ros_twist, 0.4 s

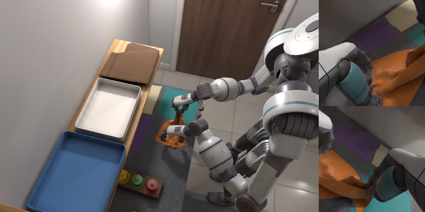R 473 -88 88, 5 0 -100, 100 3 5, 0, tips 20 46 154, 30 59 154, 6 59 154. L 469 93 57, 2 0 -100, -100 -4 -2, 77, tips 21 -10 153, 30 -108 154, 6 -107 154. Base. Camera 420 898 1522, 10 -57 -82, -97 -23 4

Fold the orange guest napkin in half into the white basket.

right_twist: {linear: {x: 0.000, y: 0.000, z: 0.000}, angular: {x: 0.00, y: 0.00, z: 0.00}}
right_gripper: {position: 0.000}
right_thumb: {thumb_x: 0.000, thumb_y: 0.000, thumb_z: 0.000}
right_index: {index_x: 0.000, index_y: 0.000, index_z: 0.000}
right_middle: {middle_x: 0.000, middle_y: 0.000, middle_z: 0.000}
left_twist: {linear: {x: 0.001, y: -0.011, z: -0.041}, angular: {x: 0.00, y: 0.00, z: 0.00}}
left_gripper: {position: 0.067}
left_thumb: {thumb_x: 0.000, thumb_y: -0.002, thumb_z: 0.000}
left_index: {index_x: 0.001, index_y: 0.007, index_z: 0.001}
left_middle: {middle_x: 0.001, middle_y: 0.004, middle_z: 0.000}
cmd_vel: {linear: {x: 0.000, y: 0.000}, angular: {z: 0.000}}
